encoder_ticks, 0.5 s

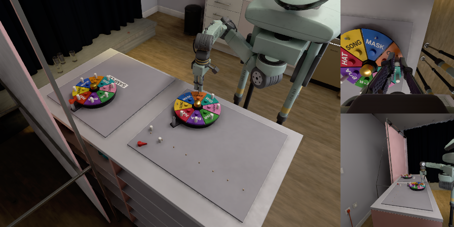R joints 119 102 -62 130 118 -103 102, 425 -251 98, 0 0 -100, -100 -8 0, 11. Torso joints 600. Base. Camera 1236 188 855, -55 -42 -72, -60 80 -1
3406,3210,1338,3523,3385,881,3204,11,600,0,0,2048

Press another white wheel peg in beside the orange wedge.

3407,3198,1320,3534,3366,890,3205,0,600,0,0,2048
